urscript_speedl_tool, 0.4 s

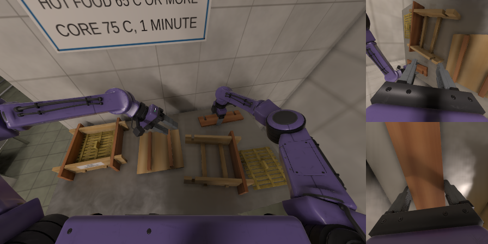R 223 631 528, 0 100 0, 22 0 -98, 79. L -54 413 293, 71 71 0, -71 71 0, 50. Base. Head 0 52. Camera 1495, 0 78 62, 100 0 0

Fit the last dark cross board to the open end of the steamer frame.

speedl(in_tool([0.000, 0.000, -0.098, 0.00, 0.00, 0.00]), a=5) # right
rq_move(67) # right
speedl(in_tool([0.000, 0.000, 0.000, 0.00, 0.00, 0.00]), a=5) # left
rq_move(120) # left
set_base([0.000, 0.000, 0.000])
set_head([0.00, 0.00])
